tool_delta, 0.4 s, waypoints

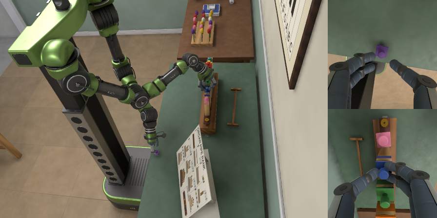R 84 1187 1139, 6 100 0, -99 6 12, 8, tips 0 -13 145, 12 12 146, -12 12 146. L -259 1401 899, 0 100 0, -7 0 -100, 26, tips 0 22 145, 12 -21 147, -12 -21 146. Base. Camera 1481, -11 76 64, 99 14 0

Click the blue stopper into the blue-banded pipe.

R500500504500500500492t500504499i500496499m500496499 L500500500500500500501t500500500i500500500m500500500 B500500500
